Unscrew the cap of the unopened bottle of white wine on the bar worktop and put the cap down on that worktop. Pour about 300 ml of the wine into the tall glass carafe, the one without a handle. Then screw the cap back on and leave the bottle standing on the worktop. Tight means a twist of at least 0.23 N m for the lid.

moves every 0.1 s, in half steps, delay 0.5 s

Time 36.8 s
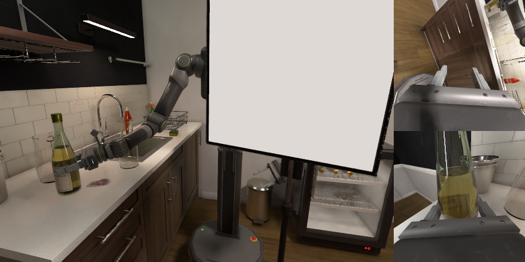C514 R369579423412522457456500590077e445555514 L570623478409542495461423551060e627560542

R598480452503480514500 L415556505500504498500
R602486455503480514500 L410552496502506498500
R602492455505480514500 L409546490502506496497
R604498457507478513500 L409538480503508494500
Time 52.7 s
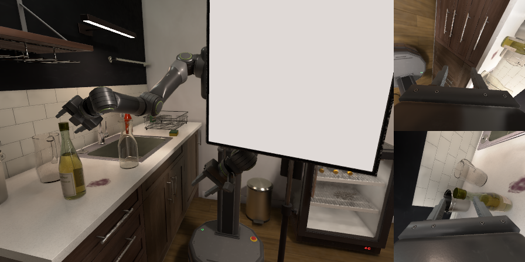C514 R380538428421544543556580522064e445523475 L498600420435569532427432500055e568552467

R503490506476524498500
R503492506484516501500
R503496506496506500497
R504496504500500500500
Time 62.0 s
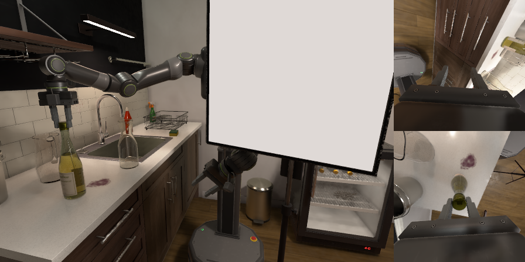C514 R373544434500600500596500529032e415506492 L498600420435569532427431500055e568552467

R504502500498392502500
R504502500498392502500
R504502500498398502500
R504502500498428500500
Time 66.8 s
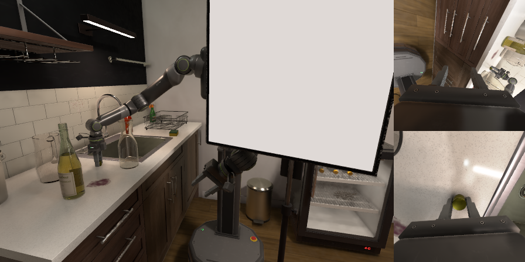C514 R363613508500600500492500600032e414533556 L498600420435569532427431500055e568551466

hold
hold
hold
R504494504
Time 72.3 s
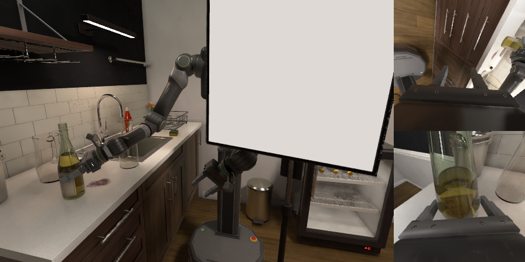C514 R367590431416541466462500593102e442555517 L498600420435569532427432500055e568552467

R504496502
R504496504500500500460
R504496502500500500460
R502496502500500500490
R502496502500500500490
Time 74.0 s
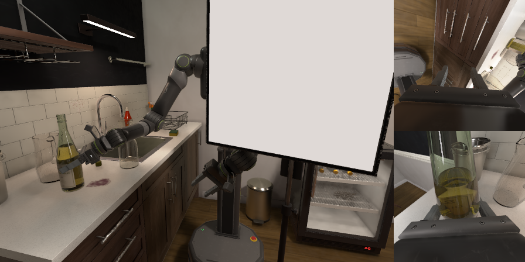C514 R368581432416542466463500593077e440554520 L498600420435569532427432500055e569552467

R508488505
R508488505
hold
hold
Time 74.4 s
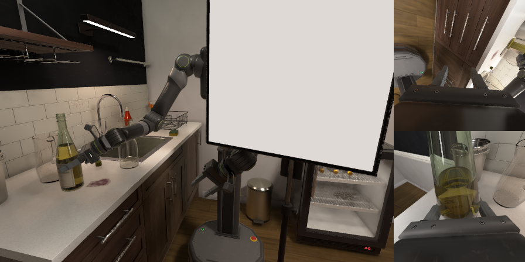C514 R367581431416542466463500593077e440554519 L498600419435569532427432500055e568552467

R518490506496500500500
R535488509492498497500
R561488515485496491500
R578484521479494486500
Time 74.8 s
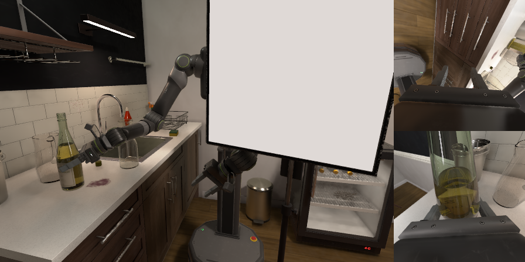C514 R368581432416542466463500593077e440554520 L498600420435569532427432500055e568552467

R590484528473492484500
R591482534471492481500
R589480538472490479500
R587478540472488479500
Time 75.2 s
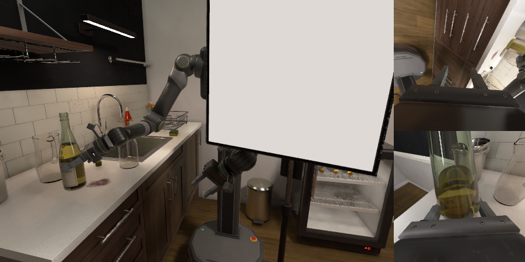C514 R372580432417543463462505592077e443557524 L498600419435569532427432500055e568552467

R585478543472488477500
R582476545472488477500
R582472545472488477500
R582472547472488477500
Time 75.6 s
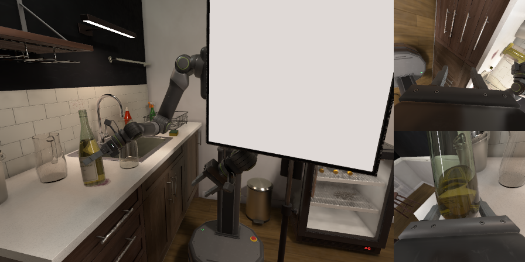C514 R391578439426545450459528587077e450563540 L498600420435569532427432500055e568552467

R582472549472488477500
R580470551472488475500
R578468551472488475500
R576470553472488475500
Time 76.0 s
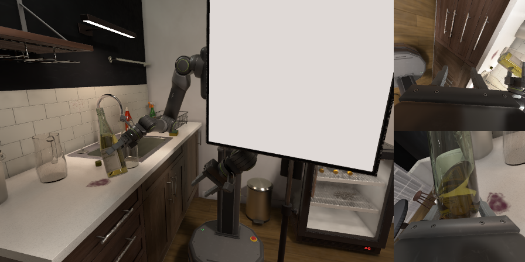C514 R408574448439545435458552575077e457564557 L498600420435569532427432500055e568552467

R572472552474490476500
R564474548476490476500
R549480536481492482500
R532486525487496489500
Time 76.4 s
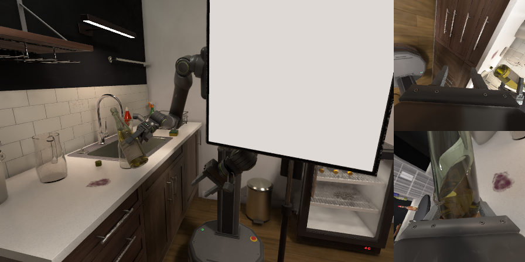C514 R425569459453540421464573559077e465562575 L498600420435569532427432500055e568551466

R517490514493498493500
hold
hold
hold
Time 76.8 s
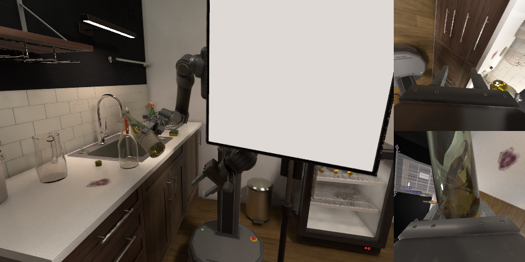C514 R439565469466532412474587542077e474557590 L498600420435569532427431500055e568551466

hold
hold
R506494503
R506496503
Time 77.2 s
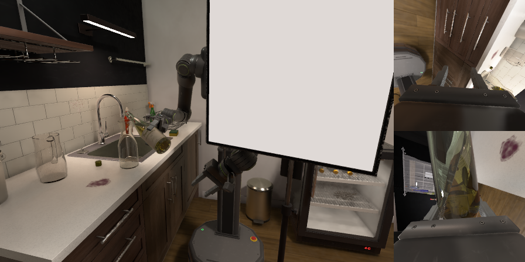C514 R441564471468530410477590538077e475556592 L498600420435569532427432500055e568551466

hold
R504494502
hold
hold
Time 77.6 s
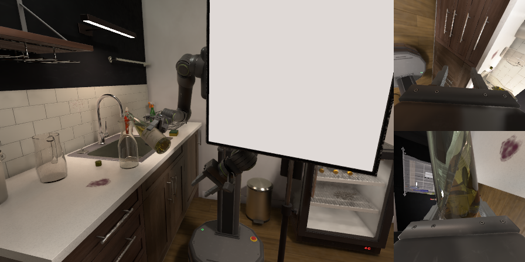C514 R441564471468530410477590538077e475556592 L498600420435569532427432500055e568551466

R506486501494500495500
R506476499491500491500
R508468497489500487500
R510466497487500485500
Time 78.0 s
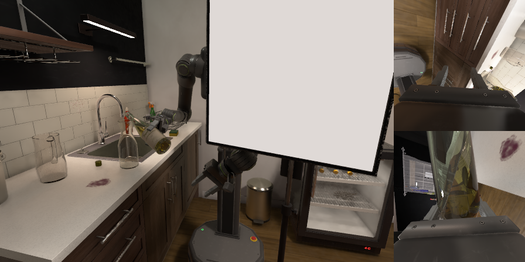C514 R441564471468530410477590538077e476556592 L498600420435569532427432500055e568551466

R510464497485498485500
R510462497487498485500
R508464499487500485500
R508466499487500487500
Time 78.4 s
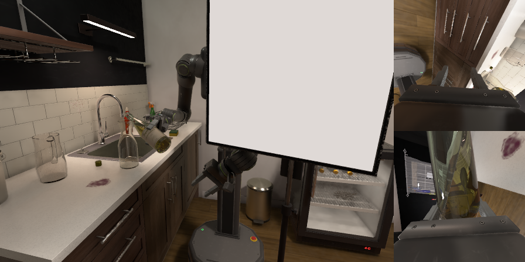C514 R441562471470528409482592535077e474556592 L498600420435569532427432500055e568551466

R508474501491500491500
R506478503495500494500
R506484503496500496500
R506486503496500498500
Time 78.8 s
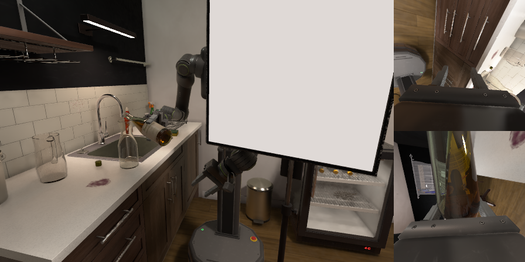C514 R443555469474523406493596526077e470555592 L498600420435569532427432500055e568551466

R504488502496500498500
R504490502496500498500
R504490502
R504490502498500498500
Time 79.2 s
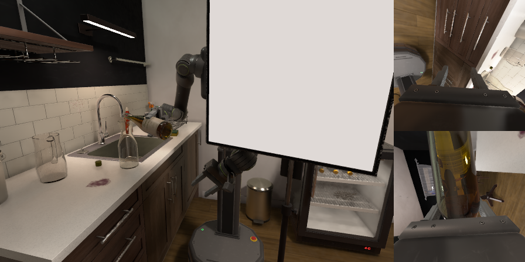C514 R443551469475520405500598520077e468554592 L498600420435569532427432500055e568551466

R506488503
R506490503498500500500
R504492502498500500500
R504492502
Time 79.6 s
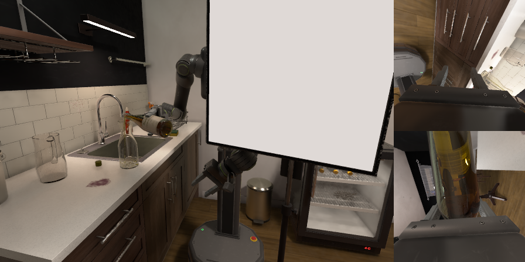C514 R443550469475518405502598518077e467554593 L498600420435569532427432500055e568551466

R504492502498500500500
hold
R506492505498500498500
hold
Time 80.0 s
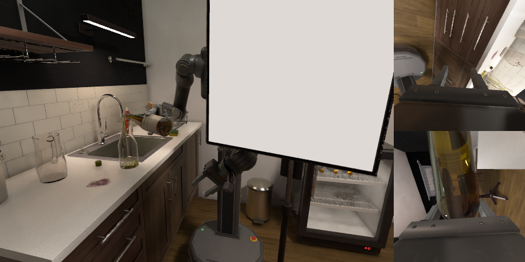C514 R443549469476518405503598517077e467554593 L498600420435569532427432500055e568551466

R504492502
R504492502498500500500
R504492502
hold
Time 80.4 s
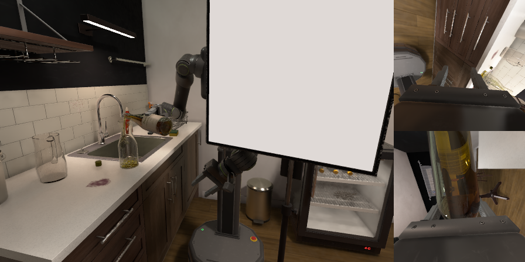C514 R443549469476517405504599516077e466554593 L498600420435569532427432500055e568551466

R504492502498500500500
hold
R504492502
R506492503498500498500
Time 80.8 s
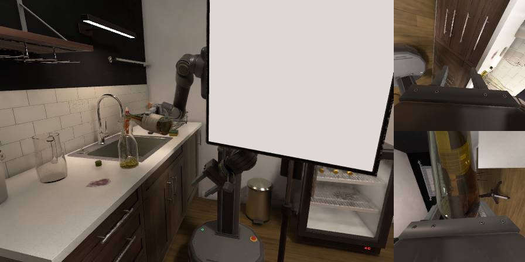C514 R443548469476516404505599516077e466554593 L498600420435569532427432500055e568551466

R506490503
hold
R504492502
R504492502498500500500
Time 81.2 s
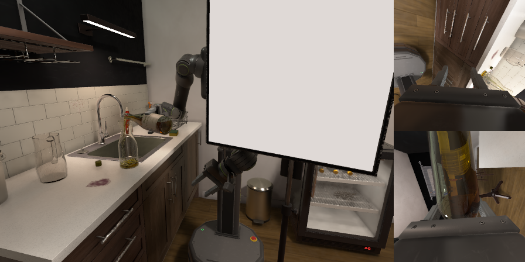C514 R443548469476516404506599515077e466553593 L498600420435569532427432500055e568551466

hold
hold
R504492502
R504492502498500498500
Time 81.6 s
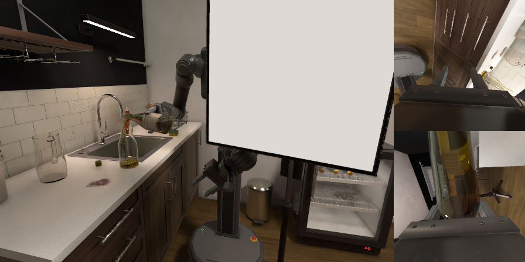C514 R443547469476516404507599514077e466553593 L498600420435569532427432500055e568551466

R504492502
R504492502
hold
hold
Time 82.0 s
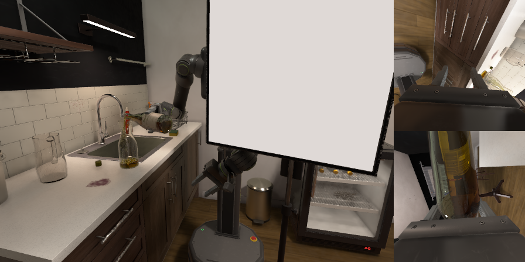C514 R443547469476515404507599514077e465553593 L498600420435569532427432500055e568551466

R504494502498500500500
hold
hold
hold
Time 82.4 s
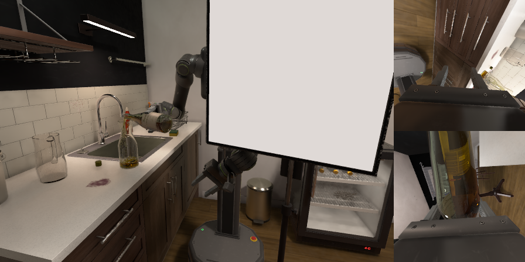C514 R443546469476515404509599513077e465553593 L498600420435569532427432500055e568551466

hold
hold
hold
hold
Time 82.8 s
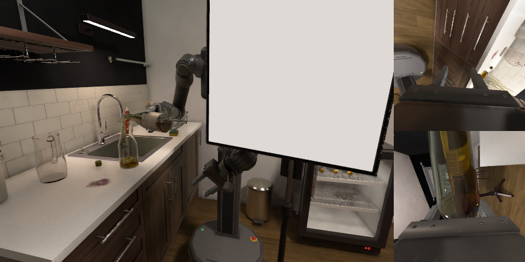C514 R443546469476514404509599513077e465553593 L498600420435569532427432500055e568551466

hold
hold
hold
hold
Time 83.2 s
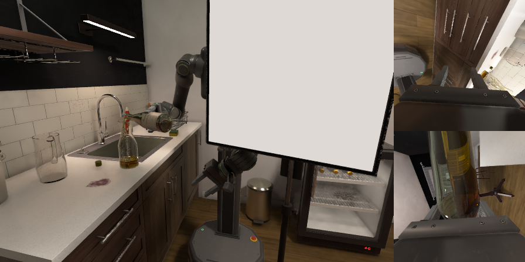C514 R443546469476515404509599513077e465553593 L498600420435569532427432500055e568551466

hold
hold
hold
hold
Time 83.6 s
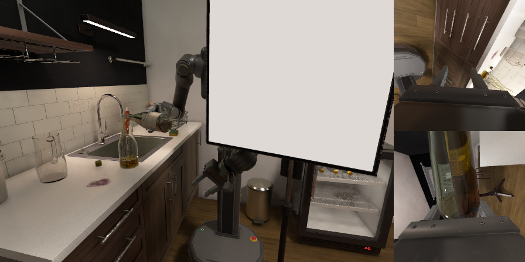C514 R443546469476515404509599513077e465553593 L498600420435569532427432500055e568551466

hold
hold
hold
hold
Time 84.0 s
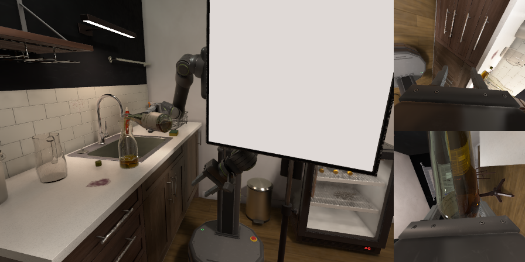C514 R443546469476515404509599513077e465553593 L498600420435569532427432500055e568551466

hold
hold
hold
hold
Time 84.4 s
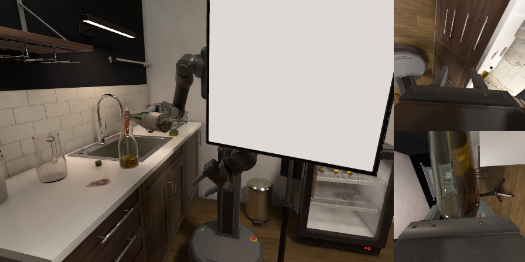C514 R443546469476515404509599513077e465553593 L498600420435569532427432500055e568551466

hold
hold
hold
hold
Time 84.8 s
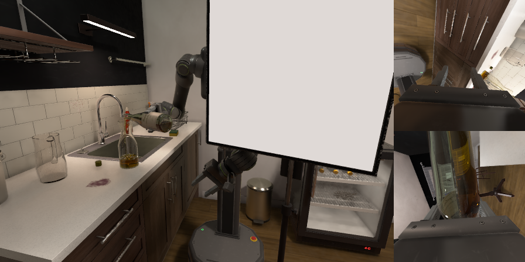C514 R443546469476515404509599513077e465553593 L498600420435569532427432500055e568551466

R504502504504500504500
R504512504507500509500
R504526504513500515500
R502536504516500521500
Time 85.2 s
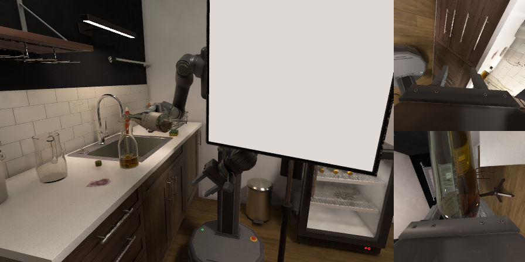C514 R443546469476515404509599513077e465553593 L498600420435569532427432500055e568551466

R499542506518500526500
R495544508520500526500
R490544505522502526500
R480538498522502526500
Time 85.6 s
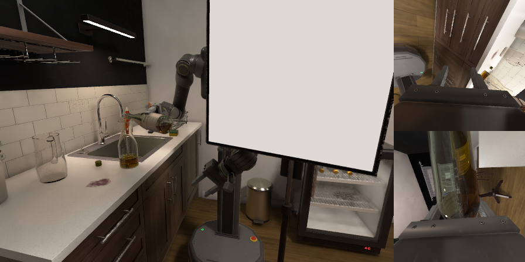C514 R443549469476517405504598517077e467554593 L498600420435569532427432500055e568551466

R466530481522504526500
R453524466522506526500
R440520457524508524500
R432516452524510524500
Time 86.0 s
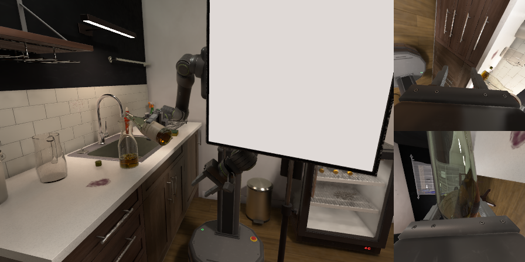C514 R442559470471527408485594532077e473556591 L498600420435569532427432500055e568551466

R426514451524512526500
R424514455524512524500
R423512459526512524500
R421512459526512524500
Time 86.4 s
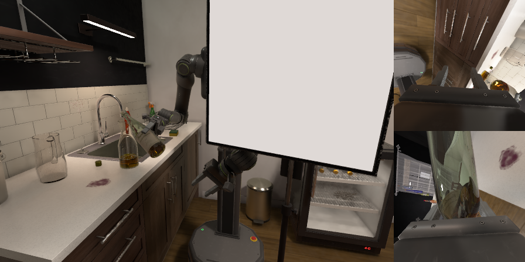C514 R433567464461536415469582549077e466561580 L498600420435569532427432500055e568551466

R421512459526512524500
R421510459526512524500
R421508461526510522500
R419510463526510522500
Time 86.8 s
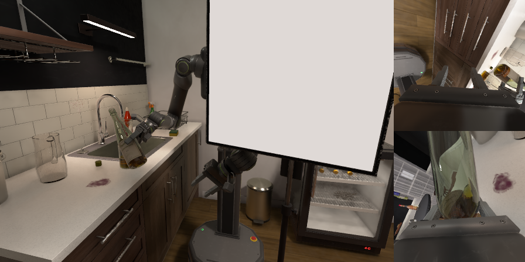C514 R415572453447543427460563566077e456563562 L498600420435569532427432500055e568551466

R419512465526512522500
R423514465526512522500
R426520470526510520500
R436528474525510518500
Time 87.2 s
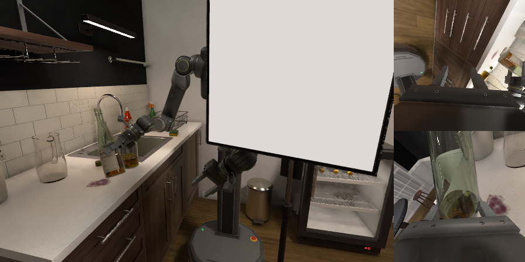C514 R397577443433546441456540581077e449562545 L498600420435569532427432500055e568552467

R455530484519508512500
R477528492509504507500
R490518501504502504500
R500506504
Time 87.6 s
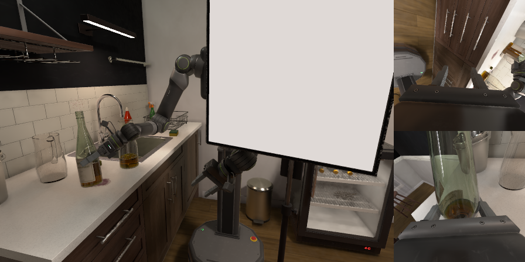C514 R379582435421544457459515590077e444558527 L498600420435569532427432500055e568552467

hold
hold
hold
hold
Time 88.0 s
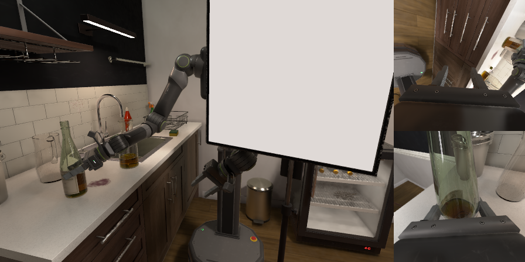C514 R370589431416542465462501592077e443556518 L498601419435569532427432500055e568552467

hold
hold
hold
hold
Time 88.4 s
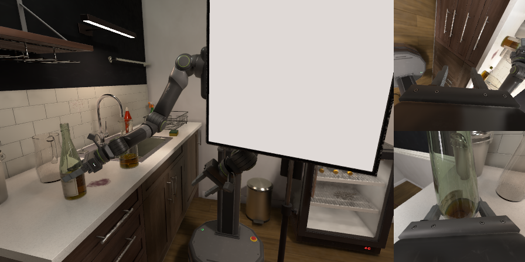C514 R369590431416542466462500593077e444555517 L498600420435569532427432500055e568552467

hold
hold
hold
hold
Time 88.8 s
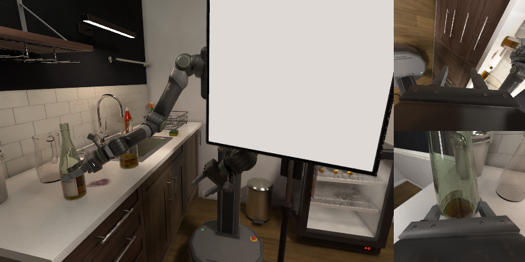C514 R369590431416542466462500593077e444555517 L498600420435569532427432500055e568552467

hold
hold
hold
hold
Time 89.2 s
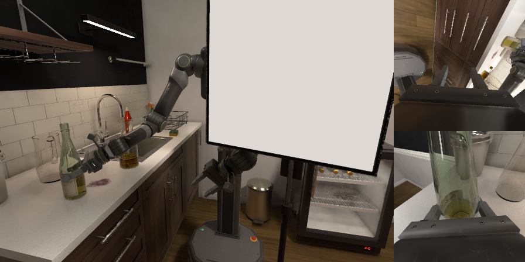C514 R369590431416542466462500593077e444555517 L498600420435569532427432500055e568552467

hold
hold
hold
hold
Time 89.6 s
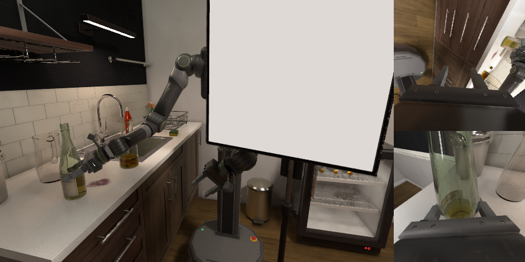C514 R369590431416542466462500593077e444555517 L498600420435569532427432500055e568552467

hold
hold
hold
hold
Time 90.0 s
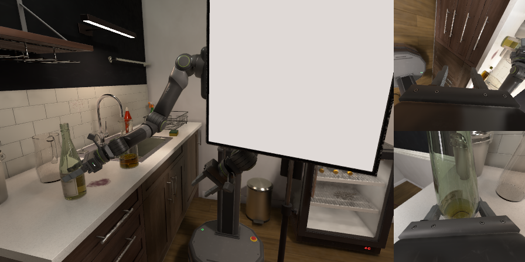C514 R369590431416542466462500593077e444555517 L498600420435569532427432500055e568552467

hold
hold
hold
hold
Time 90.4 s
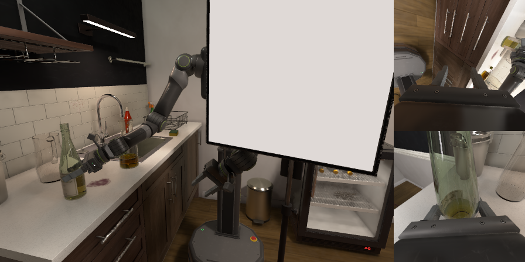C514 R369590431416542466462500593077e444555517 L498600420435569532427432500055e568552467

hold
hold
hold
hold
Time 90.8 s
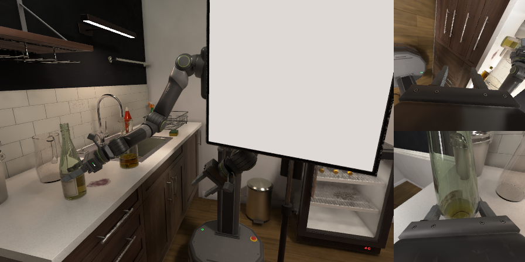C514 R369590431416542466462500593077e444555517 L498600420435569532427432500055e568552467

R504494502
hold
hold
hold
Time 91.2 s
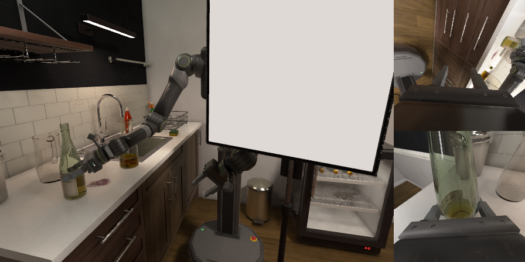C514 R369590431416542466462500593077e444555517 L498600420435569532427432500055e568552467

hold
hold
hold
hold
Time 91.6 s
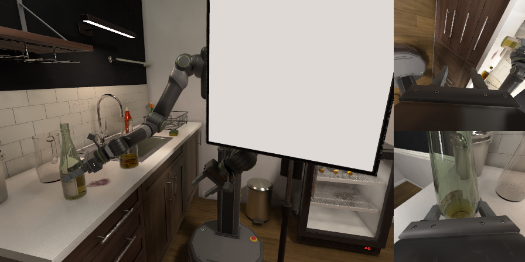C514 R369590431416542466462500593077e444555517 L498600420435569532427432500055e568552467

hold
R504496502500500500533
hold
hold
